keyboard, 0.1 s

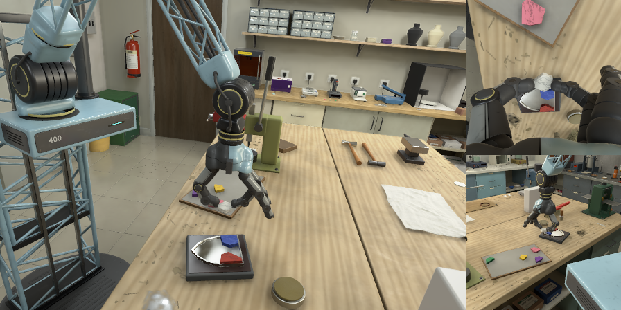R 12 427 674, -1 100 0, 100 1 0, 28, tips 0 -28 158, 30 111 168, 0 24 160, -30 110 168. Camera 509, 3 39 92, 100 -7 0

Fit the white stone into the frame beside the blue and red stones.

> a2 f2 s19 e1 x15
